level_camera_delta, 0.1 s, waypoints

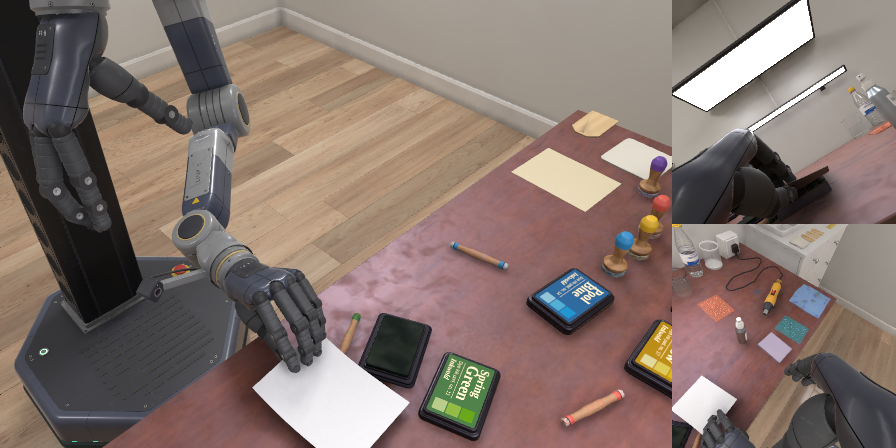R -178 320 444, 43 90 6, -52 31 -79, 96, tips 15 -12 123, 21 106 124, 4 106 125, -13 107 122, -28 104 102. L -52 576 425, 51 51 -69, -36 86 37, 0, tips 15 -38 125, 21 -51 126, 4 -51 125, -13 -49 122, -27 -50 109. Camera 1370, 0 66 75, 100 1 0

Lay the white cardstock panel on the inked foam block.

R500500500500500500500 L496504503514500517528t500513499i500482500m500482500r500480500l499482500
